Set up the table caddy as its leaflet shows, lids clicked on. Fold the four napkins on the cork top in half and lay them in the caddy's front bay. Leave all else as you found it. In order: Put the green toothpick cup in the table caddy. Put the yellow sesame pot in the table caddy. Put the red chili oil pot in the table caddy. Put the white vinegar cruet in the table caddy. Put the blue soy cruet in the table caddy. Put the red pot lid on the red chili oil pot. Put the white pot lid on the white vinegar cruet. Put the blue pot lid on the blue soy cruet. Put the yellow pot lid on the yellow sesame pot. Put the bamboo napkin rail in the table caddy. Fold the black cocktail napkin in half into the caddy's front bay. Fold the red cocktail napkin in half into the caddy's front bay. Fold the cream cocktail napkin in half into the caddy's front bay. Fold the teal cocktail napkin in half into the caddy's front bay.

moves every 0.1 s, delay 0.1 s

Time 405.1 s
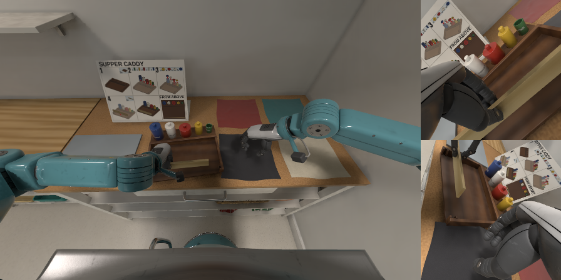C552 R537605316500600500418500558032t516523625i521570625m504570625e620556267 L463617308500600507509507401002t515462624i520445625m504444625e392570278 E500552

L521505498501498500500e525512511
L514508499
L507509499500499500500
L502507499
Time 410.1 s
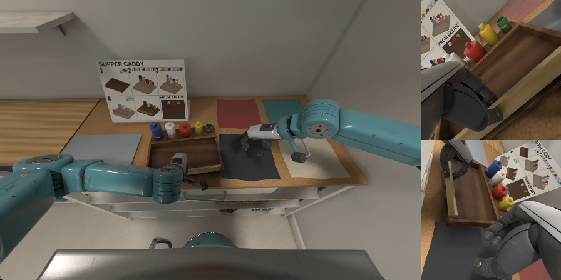C552 R537605316500600500418500558032t516523625i521570625m504570625e620556267 L474629307499600509514509401002t514462624i520445625m504444625e404580281 E500552

L500505499e500499501
L500506499
hold
hold
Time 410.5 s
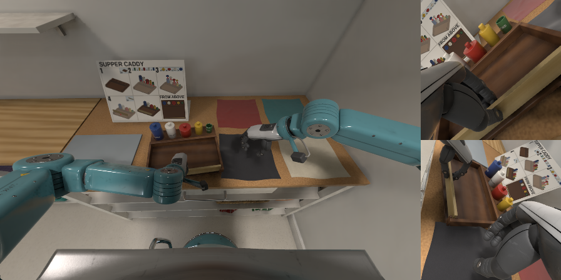C552 R537605316500600500418500558032t516523625i521570625m504570625e620556267 L474630308500600509514509401002t514462624i520445625m504445625e404580281 E500552

L500506500
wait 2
L500504499
L500502499
L500500500
L500497500
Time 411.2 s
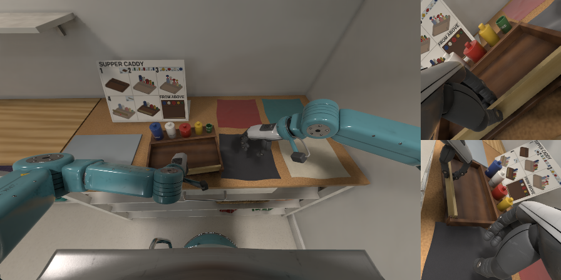C552 R537605316500600500418500558032t516523625i521570625m504570625e620556267 L474630308499600509514509401002t514462624i520445625m504445625e404579281 E500552

L500496500
L500496500
hold
hold
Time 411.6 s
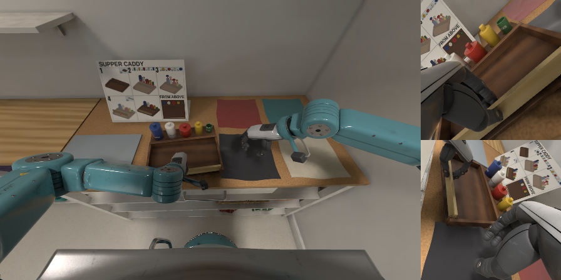C552 R537605316500600500418500558032t516523625i521570625m504570625e620556267 L474628307499600509514509401002t514462624i520445625m504445625e404579281 E500552

hold
L500496500t503469485i500522489m501512494
L500492500t504468484i500523488
L500489500
L500489500i499523489
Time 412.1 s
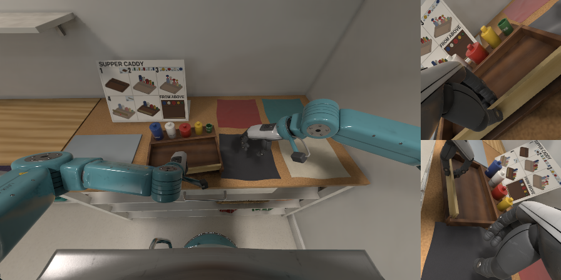C552 R537605316500600500418500558032t516523625i521570625m504570625e620556267 L474627307499600509514509401002t514462624i520445625m504445625e404579282 E500552

L500493500
L500498500
L500504500
L500508500
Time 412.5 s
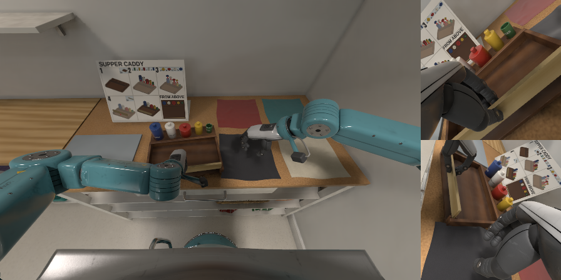C552 R537605316500600500418500558032t516523625i521570625m504570625e620556267 L474624307499600509514509401002t514462624i521445625m504445625e404578282 E500552

L500510500
L500511500
L500510500e500501500
L500508500
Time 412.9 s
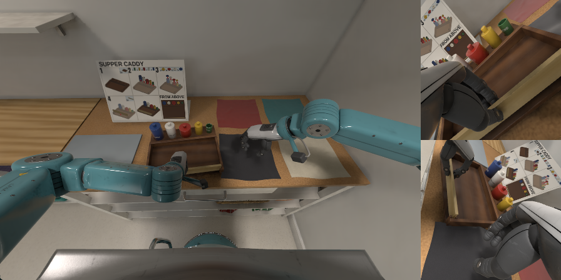C552 R537605316500600500418500558032t516523625i521570625m504570625e620556267 L474628307499600509514509401002t514462624i521445625m504445625e404579281 E500552

L500506500
L500506500
L500508500
L500510499
